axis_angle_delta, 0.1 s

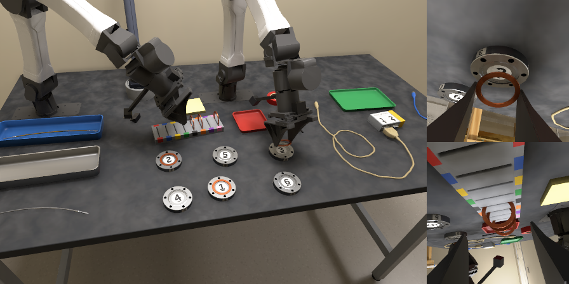R 236 113 891, -9 71 -70, -99 -12 0, 72. L 363 386 864, 48 13 -87, -27 96 -1, 47. Camera 908 60 1393, -72 17 -67, 20 98 4

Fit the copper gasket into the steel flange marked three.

right position: 0.0 0.1 0.0; rotation: 0.89 -0.45 -0.02 0.2; gripper: 6.6
left position: 0.1 0.0 0.0; rotation: 0.22 -0.96 -0.20 0.2; gripper: 4.5
